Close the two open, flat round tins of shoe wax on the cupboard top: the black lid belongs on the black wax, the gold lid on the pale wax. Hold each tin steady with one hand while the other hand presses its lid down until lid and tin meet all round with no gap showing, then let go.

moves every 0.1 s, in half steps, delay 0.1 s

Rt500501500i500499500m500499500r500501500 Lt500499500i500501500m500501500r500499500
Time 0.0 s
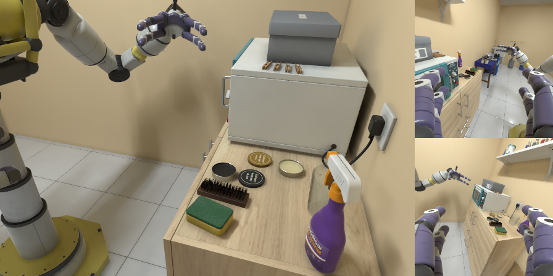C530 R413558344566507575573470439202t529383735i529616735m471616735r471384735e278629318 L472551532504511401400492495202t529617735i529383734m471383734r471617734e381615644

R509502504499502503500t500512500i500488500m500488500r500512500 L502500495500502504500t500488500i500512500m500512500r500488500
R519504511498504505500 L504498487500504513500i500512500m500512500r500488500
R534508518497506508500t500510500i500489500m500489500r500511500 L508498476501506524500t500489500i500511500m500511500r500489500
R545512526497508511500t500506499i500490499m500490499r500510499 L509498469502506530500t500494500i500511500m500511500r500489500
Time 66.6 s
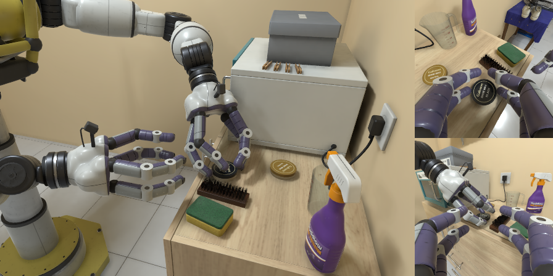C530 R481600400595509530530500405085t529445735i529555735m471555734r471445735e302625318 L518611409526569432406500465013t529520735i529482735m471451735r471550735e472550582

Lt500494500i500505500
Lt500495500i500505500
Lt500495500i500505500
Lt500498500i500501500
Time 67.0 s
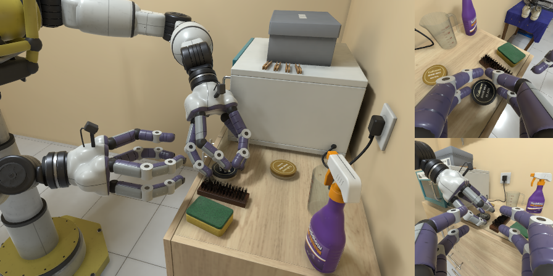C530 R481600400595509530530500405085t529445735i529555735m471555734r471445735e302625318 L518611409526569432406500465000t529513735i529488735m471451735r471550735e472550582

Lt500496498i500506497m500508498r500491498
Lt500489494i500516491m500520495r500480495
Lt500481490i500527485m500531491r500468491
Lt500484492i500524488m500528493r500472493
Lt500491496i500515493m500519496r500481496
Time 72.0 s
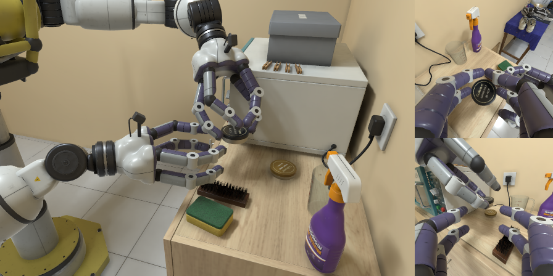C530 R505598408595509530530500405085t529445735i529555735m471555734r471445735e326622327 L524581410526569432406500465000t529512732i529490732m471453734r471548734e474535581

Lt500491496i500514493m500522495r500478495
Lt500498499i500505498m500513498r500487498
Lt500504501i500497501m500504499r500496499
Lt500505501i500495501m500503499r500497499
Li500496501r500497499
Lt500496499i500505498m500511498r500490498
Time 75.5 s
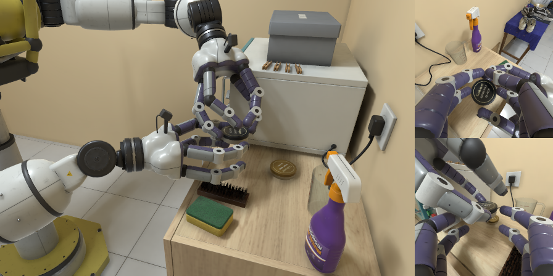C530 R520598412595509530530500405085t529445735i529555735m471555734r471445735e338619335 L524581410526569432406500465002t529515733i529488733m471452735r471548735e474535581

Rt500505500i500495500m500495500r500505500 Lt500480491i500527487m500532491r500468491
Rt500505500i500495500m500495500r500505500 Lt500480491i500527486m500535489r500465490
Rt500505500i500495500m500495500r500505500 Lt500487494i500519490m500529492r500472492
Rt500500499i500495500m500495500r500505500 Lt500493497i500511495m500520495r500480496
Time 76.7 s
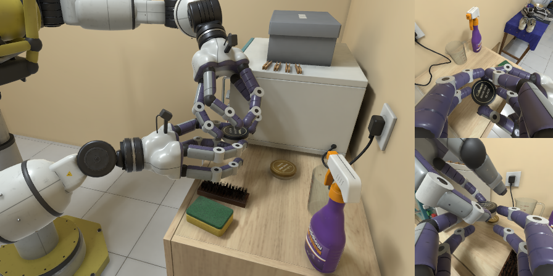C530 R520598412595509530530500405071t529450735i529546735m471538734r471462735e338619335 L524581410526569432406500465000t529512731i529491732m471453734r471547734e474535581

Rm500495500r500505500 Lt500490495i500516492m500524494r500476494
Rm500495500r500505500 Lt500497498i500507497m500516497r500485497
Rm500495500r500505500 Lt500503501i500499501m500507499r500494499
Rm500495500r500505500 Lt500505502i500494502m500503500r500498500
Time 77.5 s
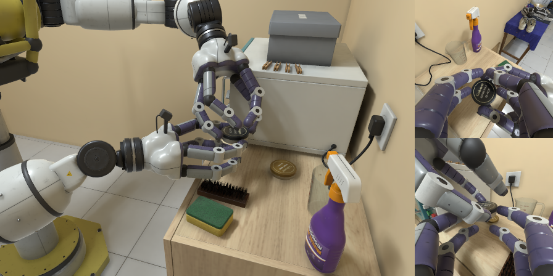C530 R520598412595509530530500405071t529450735i529546735m471526734r471474735e338619335 L524581410526569432406500465004t529516733i529486733m471452735r471548734e474535581

Rm500495500r500505500 Lt500481491i500527486m500535489r500465490
Rm500495500r500505500 Lt500487494i500520490m500528492r500472493
Rm500495500r500505500 Lt500493497i500512495m500520495r500480496
Rm500495500r500505500 Lt500499499i500503499m500511498r500489498
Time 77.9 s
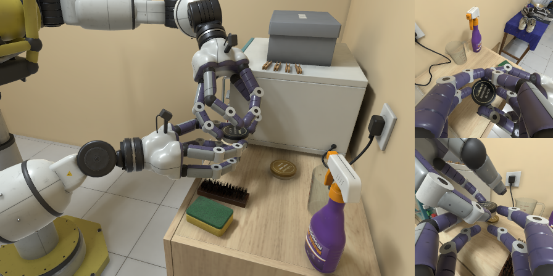C530 R520598412595509530530500405071t529450735i529546735m471520734r471480735e338619335 L524581410526569432406500465000t529511731i529491731m471453734r471547734e474535581

Rm500495500r500505500 Lt500505502i500495502m500503500r500497500
Rm500495500r500505500 Li500495502
Rm500495500r500506500
Rm500495500r500506500 Lt500495498i500508497m500513497r500487497
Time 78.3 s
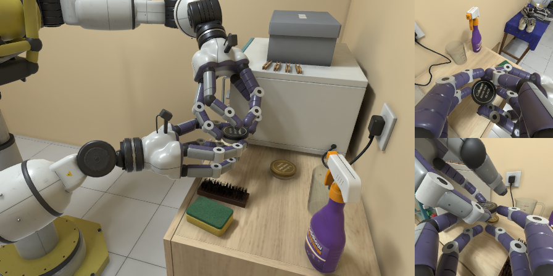C530 R520599412595509530530500405071t529450735i529546735m471514735r471485735e338619335 L524581410526569432406500465001t529515733i529488733m471452735r471548735e474535581

Rt500504499i500495499m500497498r500504498 Lt500485493i500521490m500526493r500474493
Rt500513497i500482496m500485493r500515492 Lt500479490i500530485m500535489r500465490
Rt500522494i500470491m500474486r500526485 Lt500486494i500520490m500529492r500471493
Rt500525493i500466489m500469484r500530484 Lt500492497i500512495m500520496r500480496
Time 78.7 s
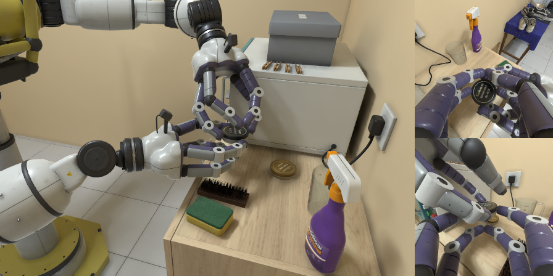C530 R520599412595509530530500405066t529452734i529543734m471511734r471490733e338619335 L524581410526569432406500465000t529511731i529492731m471454734r471547734e474535581

Rt500522494m500470484 Lt500499499i500503499m500511498r500489498
Rt500523494i500467489m500469484r500531484 Lt500504501i500495502m500502500r500497500
Lt500504501i500495502
hold
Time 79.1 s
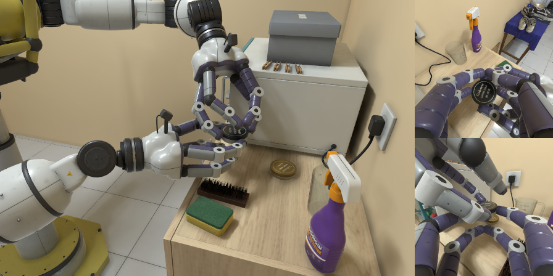C530 R520599412595509530530500405062t529454734i529542734m471510733r471491733e338619335 L524581410525569432406500465000t529514732i529489732m471453734r471549734e474535581

Lt500494498i500507497m500512497r500486497
L502502499t500485494i500521490m500525493r500473493
Lt500479491i500529485m500534490r500464490
Lt500486494i500521490m500528493r500470493
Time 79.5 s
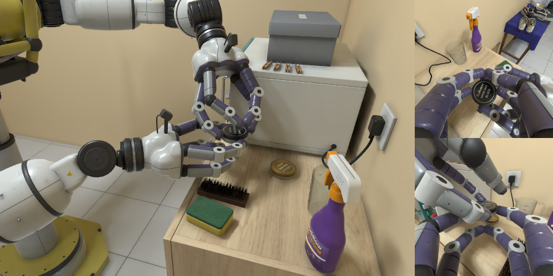C530 R520599412595509530530500405062t529454734i529542734m471510733r471491733e338619335 L524581410525569432406500465000t529511731i529491732m471454734r471548734e474535581

Lt500493497i500512495m500519496r500479496
Lt500499499i500504498m500510498r500488498
Lt500505502i500496502m500502501r500496500
Li500495501m500502500
Lt500503501i500496501
Lt500495498i500506498m500511498r500487498
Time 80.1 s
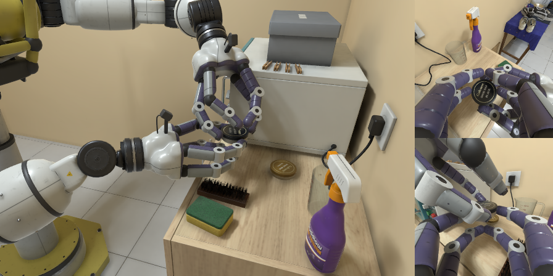C530 R520599412595509530530500405062t529454734i529542734m471510733r471491733e338619335 L524581410525569432406500465002t529515733i529487733m471453734r471549735e474535581

R498498501 Lt500485494i500520491m500524494r500474494
Lt500479490i500530485m500534490r500464489
Lt500484492i500524487m500531491r500467490
Lt500491496i500516493m500522495r500476494
Lt500497498i500507497m500514497r500485497
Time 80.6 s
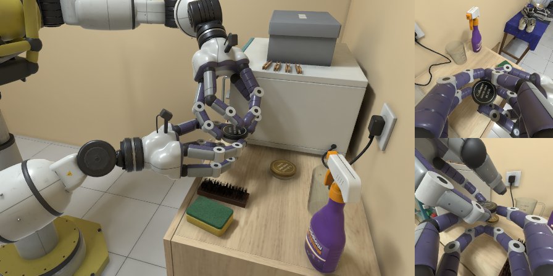C530 R520599412595509530530500405062t529454734i529542734m471510733r471491733e338619335 L524581410525569432406500465000t529511731i529491731m471454734r471548734e474535581

Lt500503501i500498501m500505499r500493499
Lt500505501i500495502m500502500r500496500
hold
Lt500498499i500503499m500508499r500490498
L500500500t500487495i500517492m500521495r500477494
L500494500t500478491i500529485m500533490r500464490
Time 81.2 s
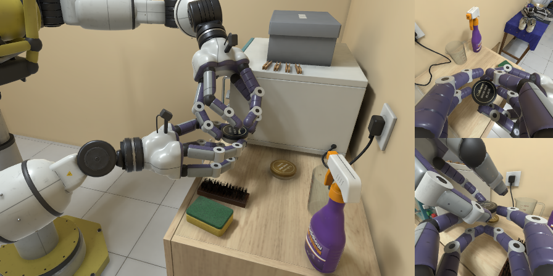C530 R520599412595509530530500405062t529454734i529542734m471510733r471491733e338619335 L524581410525569432406500465002t529515732i529487733m471453734r471549735e474535581

L502490499t500482492i500525487r500466490
L502486499t500490495i500516492m500523494r500475494
L502486499t500496498i500508497m500514497r500484497
L500482500t500502500i500499500m500506499r500492499
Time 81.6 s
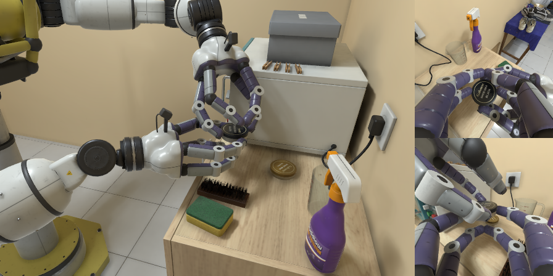C530 R520598412595508530530500405062t529454734i529542734m471510733r471491733e338619335 L524580410525569432406500465000t529510731i529491732m471455734r471548734e474535581

L498486501t500505502i500495502m500502500r500496500
L500488500
L500488500t500501500i500499500m500506499r500493499
L500488500t500490495i500514493m500519495r500480495
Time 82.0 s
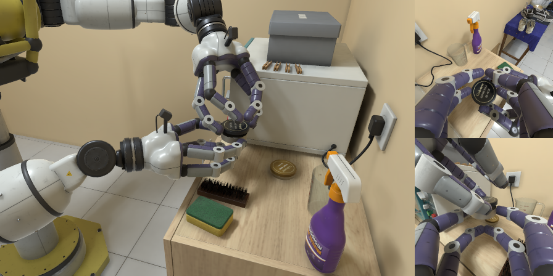C530 R520598412595509530530500405062t529454734i529542734m471510733r471491733e338619335 L524577410526569432406500465003t529515733i529487733m471452734r471549735e474533581

L499488498t500481491i500527487m500532491r500467491
L500494500t500481492i500527487m500535490r500465490
Lt500487495i500519491m500528493r500472493
Lt500493497i500511495m500520495r500480495
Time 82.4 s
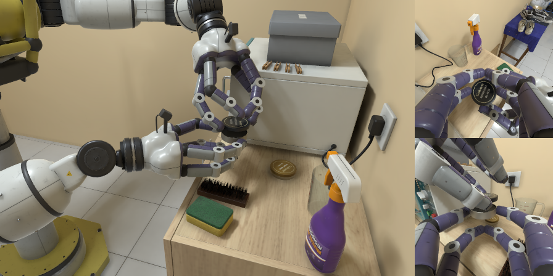C530 R520598412595509530530500405062t529454734i529542734m471510733r471491733e338619335 L524575410526569432406500465000t529511731i529492731m471454734r471547734e474533581

Lt500499499i500503499m500511498r500489498
Lt500505502i500494503m500503500r500497500
Lt500505501i500494502m500503500r500497500
hold
Lt500495498i500507497m500512497r500488497
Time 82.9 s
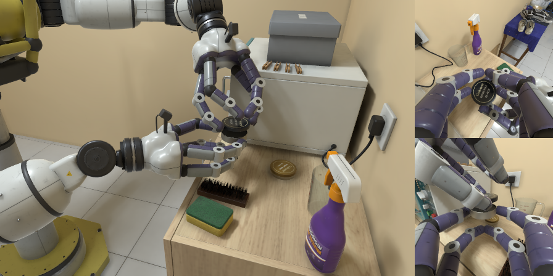C530 R520598412595509530530500405062t529454734i529542734m471510733r471491733e338619335 L524575410525569432406500465002t529515733i529488733m471452735r471548735e474533581

Lt500485494i500521490m500525493r500475493
Lt500478491i500530485m500535490r500465490
Lt500483493i500524488m500533491r500467491
Lt500490495i500516492m500524494r500476494
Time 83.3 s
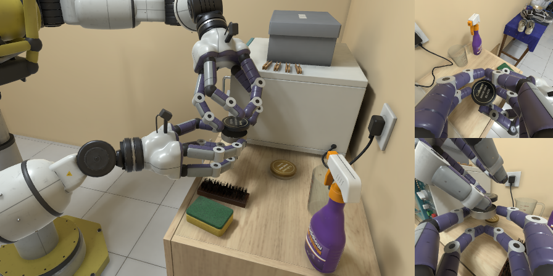C530 R520598412595509530530500405062t529454734i529542734m471510733r471491733e338619335 L524575410525569432406500465000t529511731i529491731m471453734r471547734e474533581

Lt500497498i500507497m500515497r500485497
Lt500503501i500499501m500507499r500493499
Lt500505502i500495503m500503500r500497500
Lt500504501i500495502
Lt500501500i500499500m500506499r500494499
Lt500490495i500514493m500520495r500480495
Lt500480491i500527486m500532491r500468491
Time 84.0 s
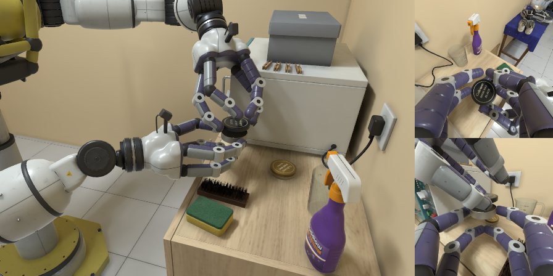C530 R520598412595509530530500405062t529454734i529542734m471510733r471491733e338619335 L524575410525569432406500465002t529515733i529487733m471452735r471548734e474533581

Lt500481491i500527486m500535489r500465490
Lt500487495i500519491m500529493r500472493
Lt500493497i500511495m500520495r500481495
Lt500499500i500502499m500511498r500489498
Lt500505502i500494503m500503500r500498500
hold
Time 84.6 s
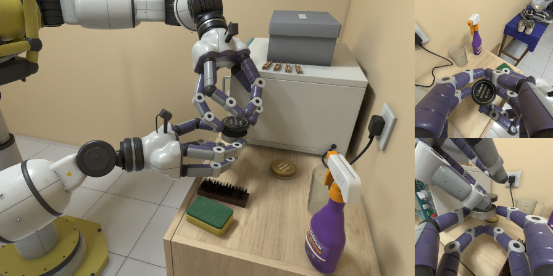C530 R520598412595509530530500405062t529454734i529542734m471510733r471491733e338619335 L524575410525569432406500465000t529512732i529490731m471453734r471547734e474533581

Lt500504501i500496502
Lt500495497i500508496m500513497r500487497
Lt500484493i500522489m500526493r500474493
Lt500478491i500530485m500535490r500465490
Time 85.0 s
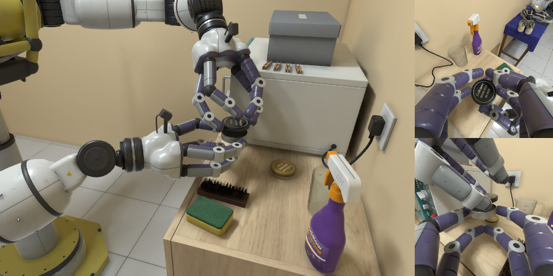C530 R520598412595509530530500405062t529454734i529542734m471510733r471491733e338619335 L524575410525569432406500465000t529513731i529490732m471453734r471548734e474533581

Lt500483493i500524488m500533491r500467491
Lt500490496i500516493m500524494r500476494
Lt500497498i500507497m500515497r500485497
Lt500503501i500499501m500507499r500493499
Lt500505502i500495502m500503500r500497500
Lt500504501r500497500
hold
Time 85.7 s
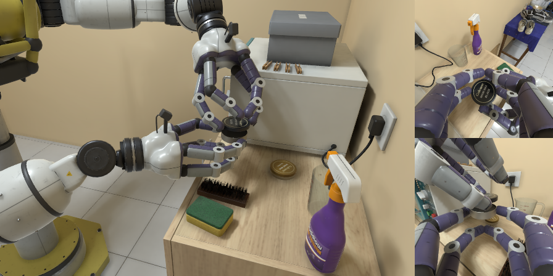C530 R520598412595509530530500405062t529454734i529542734m471510733r471491733e338619335 L524575410525569432406500465001t529515733i529488733m471452735r471548734e474533581

Lt500492496i500512495m500517496r500483496
Lt500482492i500525488m500530492r500470492
Lt500479491i500529485m500535489r500465490
Lt500486494i500520490m500529492r500472492
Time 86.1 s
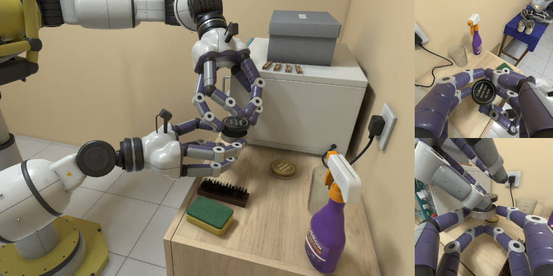C530 R520598412595509530530500405062t529454734i529542734m471510733r471491733e338619335 L524575410525569432406500465000t529512731i529491731m471453734r471547734e474533581

Lt500493497i500512494m500520495r500480495
Lt500499500i500503499m500511498r500489498
Lt500505502i500495502m500503500r500497500
Li500495502r500497500
hold
Lt500495498i500506497m500512497r500488497
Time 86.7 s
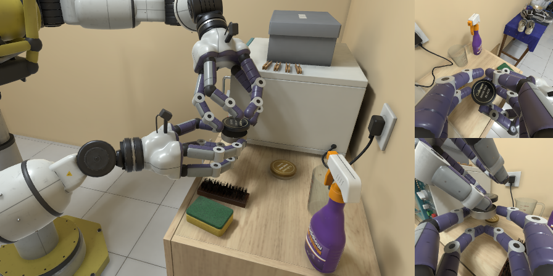C530 R520598412595509530530500405062t529454734i529542734m471510733r471491733e338619335 L524575410525569432406500465002t529515733i529487733m471452735r471548735e474533581

Lt500485494i500520491m500525494r500475494
Lt500479490i500530484m500535489r500465489
Lt500485494i500522490m500530492r500471492
Lt500492496i500513494m500521495r500479495
Lt500498499i500504498m500512497r500488498
Lt500504502i500496502m500503500r500497500
Lt500505501i500495502r500497500
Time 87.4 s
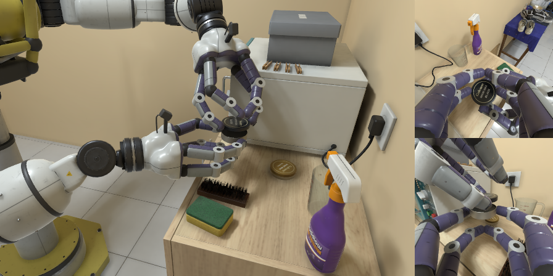C530 R520598412595509530530500405062t529454734i529542734m471510733r471491733e338619335 L524575410525569432406500465000t529512732i529491732m471453734r471547734e474533581

hold
Lt500496498i500506497m500512497r500489497
Lt500485494i500520491m500525493r500476494
Lt500478490i500530485m500536489r500465489
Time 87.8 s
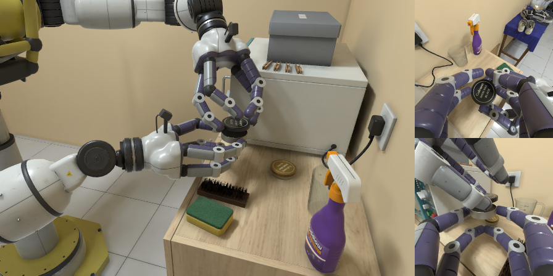C530 R520598412595509530530500405062t529454734i529542734m471510733r471491733e338619335 L524575410525569432406500465000t529512732i529491731m471453734r471547734e474533581

Lt500485494i500521490m500530492r500471492
Lt500492496i500513494m500521495r500479495
Lt500498499i500504499m500512498r500488498
Lt500504501i500496502m500503500r500497500
Lt500504501i500495502m500503500r500497500
hold
Lt500495499i500506498m500512498r500488498
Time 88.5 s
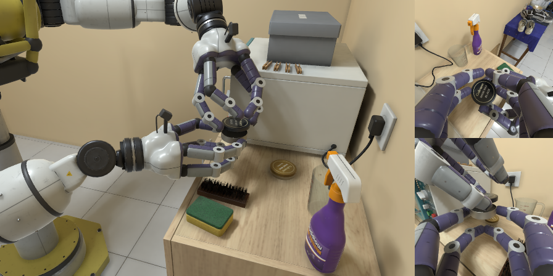C530 R520598412595509530530500405062t529454734i529542734m471510733r471491733e338619335 L524575410525569432406500465001t529515732i529488733m471452735r471548735e474533581

Lt500485495i500520491m500525494r500475494
Lt500479491i500529485m500535490r500465490
L499506498t500485492i500523488m500531491r500470491
L497514499t500492495i500514493m500522494r500479494
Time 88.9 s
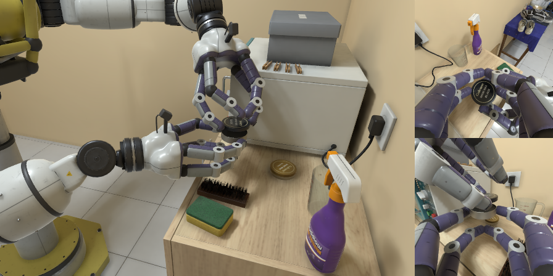C530 R520598412595509530530500405062t529454734i529542734m471510733r471491733e338619335 L524575410526569432406500465000t529510732i529491732m471453734r471547734e474533581

L496520500t500498498i500506497m500513497r500487497
L497520499t500504501i500497501m500504499r500496499
L499514498t500504502i500495502m500503500r500497500
Lm500503499
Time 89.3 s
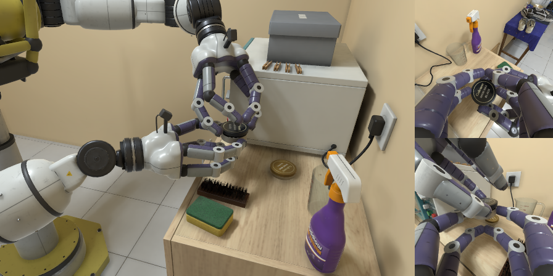C530 R520598412595509530530500405062t529454734i529542734m471510733r471491733e338619335 L523579410525569432406500465000t529514732i529490732m471452735r471548734e474534581

Ri499466489 Lt500497499i500504498m500511498r500490498
Ri499466489 Lt500486494i500519491m500524494r500476494
Ri499467489 Lt500478490i500530485m500535490r500465490
Ri499467489 Lt500482492i500526487
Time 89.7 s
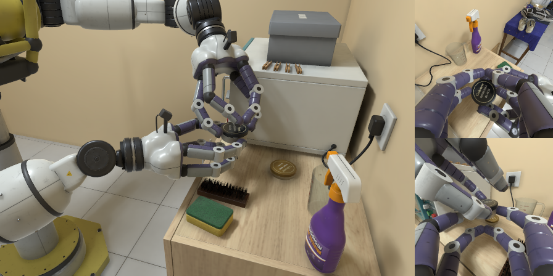C530 R520598412595509530530500405062t529454734i529542734m471510733r471491733e338619335 L523579410526569432406500465000t529512732i529491731m471453734r471547734e474535581

Ri499467489 Lt500488494i500518491m500527493r500473493
Ri499466489 Lt500494497i500510496m500518496r500482496
Ri499466489 Lt500501500i500501500m500509498r500491498
Ri499466489 Lt500505501i500495502m500503499r500498499
Ri499467489 Li500495502
Ri499467489 Lr500497500
Ri499467489 Lt500493497i500509496m500514497r500485497
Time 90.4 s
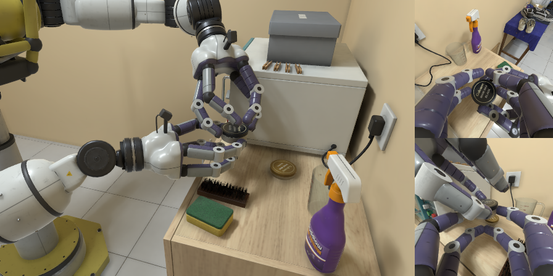C530 R520598412595509530530500405062t529454734i529542734m471510733r471491733e338619335 L523579410525569432406500465003t529516732i529487733m471452734r471549734e474535581

Ri499466489 Lt500483493i500522489m500527493r500472493
Ri499466489 Lt500479491i500529485m500535490r500465490
Ri499466489 Lt500484493i500523488m500532491r500468491
Ri499467489 Lt500491496i500515493m500523494r500477494
Ri499467489 Lt500497499i500507497m500514497r500486497
Ri499467489 Lt500503501i500498501m500506499r500494499
Ri499466489 Lt500505502i500495502m500503500r500497500
Ri499466489
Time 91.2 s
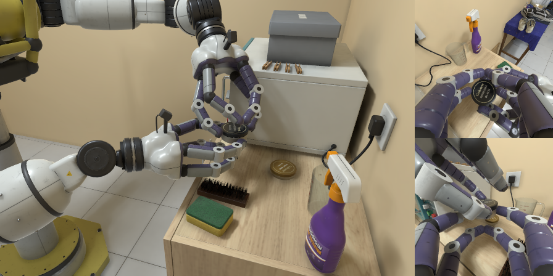C530 R520598412595509530530500405062t529454734i529542734m471510733r471491733e338619335 L523579410525569432406500465000t529513732i529490732m471453734r471548734e474535581

Ri499466489 Lt500499500i500502500m500508499r500492499
Ri499467489 Lt500488495i500516493m500521495r500479495
Ri499467489 Lt500480491i500528486m500533491r500467491
Ri499466489
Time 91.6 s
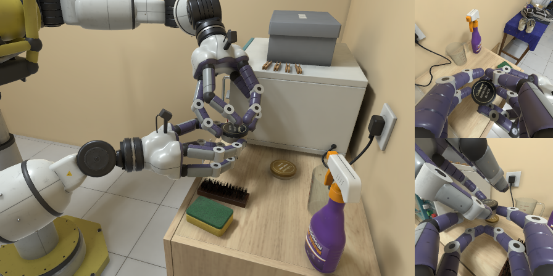C530 R520598412595509530530500405062t529454734i529542734m471510733r471491733e338619335 L523579410525569432406500465000t529512732i529491732m471453734r471547734e474535581

Ri499466489 Lt500490495i500515492m500523494r500477494
Ri499466489 Lt500497498i500507497m500515497r500486497
Ri499467489 Lt500503501i500498501m500506499r500494499
Ri499467489 Lt500505501i500495502m500503499r500497499
Ri499466489 Lr500497500
Ri499466489 Lt500498500i500501500m500508499r500492499
Ri499466489 Lt500488496i500516493m500521495r500479495
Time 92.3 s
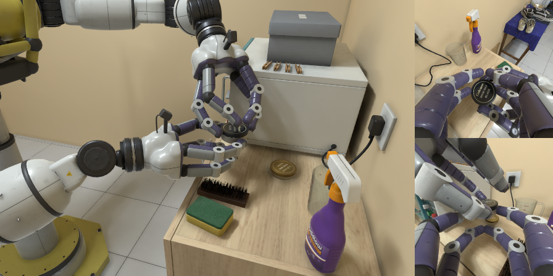C530 R520598412595509530530500405062t529454734i529542734m471510733r471491733e338619335 L523579410525569432406500465003t529516732i529487733m471452734r471548734e474535581

Ri499467489 Lt500479492i500528486m500533491r500467491
Ri499467489 Lt500482491i500526486m500534490r500466490
Ri499466489 Lt500489495i500517492m500525494r500475494
Ri499466489 Lt500496498i500509496m500516497r500484497
Ri499466489 Lt500502500i500501500m500507499r500492499
Ri498467489 Lt500505502i500495502m500503500r500497500
Ri498467489 Lt500504501
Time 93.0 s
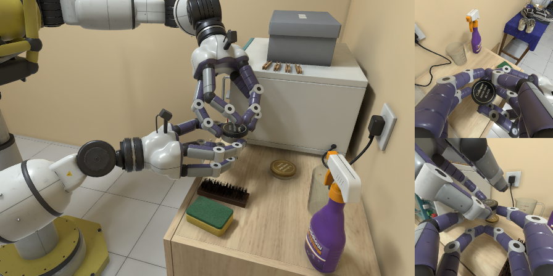C530 R520598412595509530530500405062t529454734i529542734m471510733r471491733e338619335 L523579410525569432406500465000t529514732i529490732m471452735r471548735e474535581

Ri498466489 Lt500501500i500499500m500506499r500494499
Ri498466489 Lt500490495i500514493m500520495r500480495
Ri498466489 Lt500480491i500527486m500532490r500468490
Ri498467489 Lt500481491i500527486m500535489r500465489
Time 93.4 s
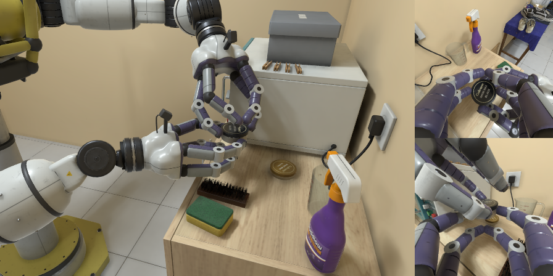C530 R520598412595509530530500405062t529454734i529542734m471510733r471491733e338619335 L523579410525569432406500465000t529512731i529491731m471453734r471547734e474535581

Ri498467489 Lt500488495i500517492m500526493r500474493
Ri498466489 Lt500495498i500509496m500517496r500483496
Ri498466489 Lt500501501i500500501m500508499r500492499
Ri498466489 Lt500505502i500495503m500503500r500498500
Ri498467489 Li500495502
Ri498467489 L499500503t500502500i500497500m500505499r500495499
Ri498466489 L499502503t500491496i500513494m500518496r500482496
